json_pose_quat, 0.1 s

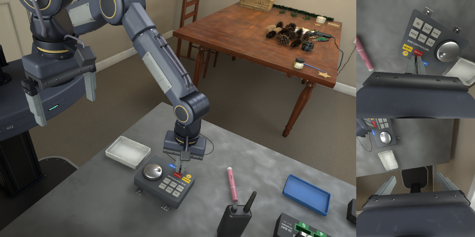R 443 -51 291, 0 0 -100, 0 -100 0, 110. L 628 158 48, 0 1 -100, -91 -42 -1, 5. Camera 844 -297 617, -38 69 -61, 82 56 12
{"right": {"position": [0.443, -0.051, 0.291], "rotation": [0.000, 1.000, 0.000, -0.001], "gripper": 0.110}, "left": {"position": [0.628, 0.158, 0.048], "rotation": [0.006, -0.842, 0.540, 0.001], "gripper": 0.005}}

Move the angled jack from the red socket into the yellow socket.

{"right": {"rotation": [0.000, 1.000, 0.000, 0.000]}, "left": {"position": [0.627, 0.157, 0.054], "rotation": [0.004, -0.841, 0.540, 0.003], "gripper": 0.000}}
